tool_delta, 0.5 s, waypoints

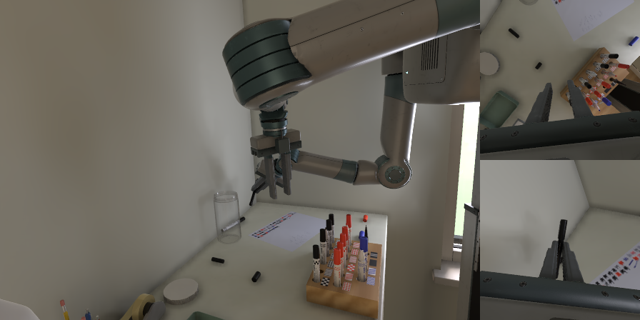R 39 382 1192, -47 61 64, 83 56 8, 11. L 92 262 775, 4 100 8, 93 -7 37, 34. Base. Camera 530, -2 21 98, 100 8 0

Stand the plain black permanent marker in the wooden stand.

R408416368563520420497 L617454433493505540500 B500500500
